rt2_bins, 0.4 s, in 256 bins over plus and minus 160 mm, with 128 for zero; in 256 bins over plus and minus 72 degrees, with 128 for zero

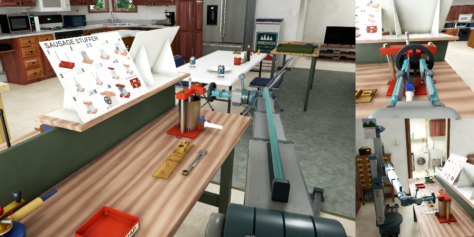R 464 -1000 200, 100 -1 1, -1 -100 0, 24. Base. Camera 44 302 603, 40 -84 -37, -90 -43 0

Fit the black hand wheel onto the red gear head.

0 135 128 128 128 128 128 217 128 128 128
